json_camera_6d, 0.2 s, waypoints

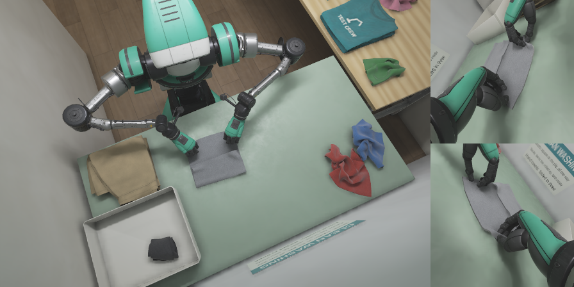R -113 19 1240, 10 33 94, 83 50 -26, 2, tips 16 44 122, 21 61 125, 4 60 125, -13 55 121, -27 57 109. L 68 -36 1246, -3 36 93, 45 -83 34, 12, tips 15 -35 124, 21 -61 125, 4 -63 125, -13 -60 121, -28 -61 109. Base. Camera 1206, -2 -29 -96
{"right": {"position": [-0.113, 0.019, 1.240], "rotation": [0.555, -0.802, 0.219, 0.826, 0.500, -0.261], "gripper": 0.002, "thumb": [0.016, 0.044, 0.122], "index": [0.021, 0.061, 0.125], "middle": [0.004, 0.060, 0.125], "ring": [-0.013, 0.055, 0.121], "little": [-0.027, 0.057, 0.109]}, "left": {"position": [0.068, -0.036, 1.246], "rotation": [-0.892, -0.429, 0.142, 0.451, -0.826, 0.337], "gripper": 0.012, "thumb": [0.015, -0.035, 0.124], "index": [0.021, -0.061, 0.125], "middle": [0.004, -0.063, 0.125], "ring": [-0.013, -0.060, 0.121], "little": [-0.028, -0.061, 0.109]}, "base": [0.000, 0.000, 0.000]}

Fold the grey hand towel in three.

{"right": {"position": [-0.113, 0.021, 1.242], "rotation": [0.559, -0.801, 0.214, 0.823, 0.506, -0.257], "gripper": 0.000, "thumb": [0.019, 0.070, 0.108], "index": [0.020, 0.041, 0.118], "middle": [0.004, 0.052, 0.121], "ring": [-0.013, 0.056, 0.122], "little": [-0.027, 0.058, 0.109]}, "left": {"position": [0.068, -0.038, 1.238], "rotation": [-0.893, -0.428, 0.141, 0.450, -0.829, 0.333], "gripper": 0.041, "thumb": [0.015, -0.017, 0.124], "index": [0.021, -0.076, 0.125], "middle": [0.004, -0.076, 0.125], "ring": [-0.013, -0.075, 0.122], "little": [-0.027, -0.078, 0.109]}, "base": [0.000, 0.001, 0.001]}
